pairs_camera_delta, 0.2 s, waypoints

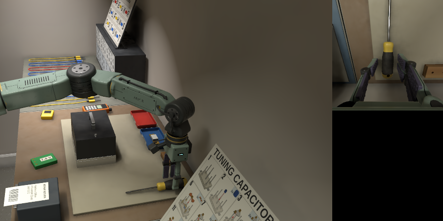R 20 218 1124, -8 89 45, -31 -45 84, 50. Base. Camera 750, 7 -89 -45

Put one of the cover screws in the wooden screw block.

position x=+4 y=-46 z=-24 rotation rx=+0.0 ry=+0.1 rz=+0.0 | base forward=+0 left=+0 turn_left=+0.0
